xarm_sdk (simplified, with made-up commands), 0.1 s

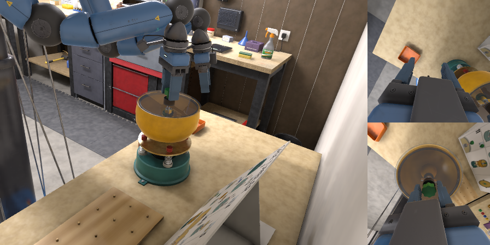R 518 175 269, 0 0 -100, 84 -54 0, 42. L 523 407 233, 24 10 -97, 39 -92 1, 70. Camera 904 -464 572, -40 79 -47, 85 51 12
right.set_servo_cartesian([517.7, 175.0, 269.1, -180.0, 0.0, 57.4])
right.set_gripper_position(381)
left.set_servo_cartesian([523.0, 407.1, 232.9, 179.7, -15.0, 23.2])
left.set_gripper_position(633)

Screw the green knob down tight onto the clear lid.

right.set_servo_cartesian([517.9, 175.2, 269.4, -180.0, 0.0, 85.0])
left.set_servo_cartesian([522.9, 407.0, 233.0, 179.7, -15.0, 23.2])
